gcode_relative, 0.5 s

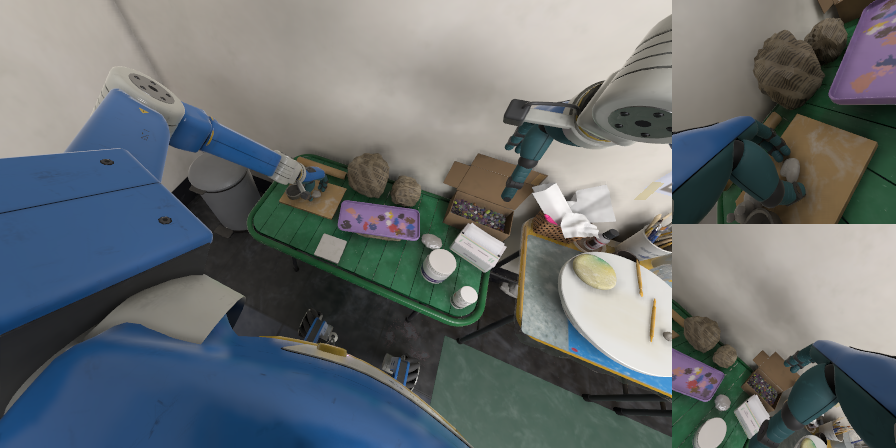R 498 -108 363, 0 0 -100, 100 0 0, 96, tips 15 -12 123, 21 106 124, 4 106 125. L 586 321 -25, 0 0 -100, -97 26 0, 43, tips 15 -18 124, 21 -76 125, 4 -76 125. Base. Camera 115 29 661, 48 22 -85, 42 -91 0

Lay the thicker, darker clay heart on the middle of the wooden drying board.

T2 G91 G1 X-0.3 Y0.0 Z26.3 A0.0 B0.0 C0.0 S78.9
T2 M100 (thumb) -0.1 20.4 0.0
T2 M100 (index) 0.1 -21.8 0.0
T2 M100 (middle) -0.1 -20.6 0.0
